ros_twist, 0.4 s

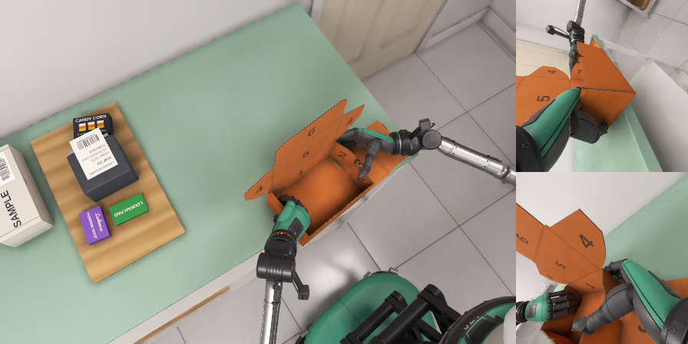R 539 -90 62, -4 99 -12, 100 3 -7, 96, tips 34 -17 119, 21 97 125, 4 98 125, -12 98 121, -28 94 107. L 525 108 26, 54 -3 -84, 0 100 -4, 7, tips 11 -37 123, 21 -57 124, 4 -60 124, -12 -58 122, -28 -60 109. Base. Camera 392 317 962, 26 -24 -94, -63 -78 2

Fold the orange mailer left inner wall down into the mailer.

right_twist: {linear: {x: 0.000, y: 0.000, z: 0.000}, angular: {x: 0.00, y: 0.00, z: 0.00}}
right_gripper: {position: 0.096}
right_thumb: {thumb_x: 0.000, thumb_y: 0.000, thumb_z: 0.000}
right_index: {index_x: 0.000, index_y: 0.000, index_z: 0.000}
right_middle: {middle_x: 0.000, middle_y: 0.000, middle_z: 0.000}
right_ring: {ring_x: 0.000, ring_y: 0.000, ring_z: 0.000}
right_little: {little_x: 0.000, little_y: 0.000, little_z: 0.000}
left_twist: {linear: {x: 0.000, y: -0.001, z: 0.033}, angular: {x: 0.00, y: 0.00, z: 0.00}}
left_gripper: {position: 0.000}
left_thumb: {thumb_x: 0.000, thumb_y: 0.000, thumb_z: 0.000}
left_index: {index_x: 0.000, index_y: -0.001, index_z: -0.002}
left_middle: {middle_x: 0.000, middle_y: 0.003, middle_z: 0.000}
left_ring: {ring_x: 0.000, ring_y: 0.000, ring_z: 0.000}
left_little: {little_x: 0.000, little_y: 0.000, little_z: 0.000}
cmd_vel: {linear: {x: 0.000, y: 0.000}, angular: {z: 0.000}}
